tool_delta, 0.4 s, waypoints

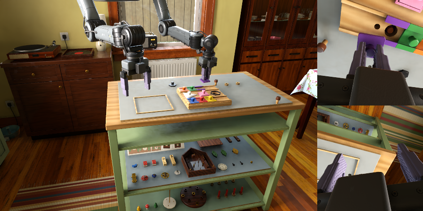R -91 336 805, 0 100 0, -78 0 -63, 94. L 275 436 1223, -3 99 10, -95 1 -31, 18. Base. Camera 542, 0 45 89, 100 1 0

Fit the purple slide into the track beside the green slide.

R500500500500500500500 L526488525500499515496 B500500500
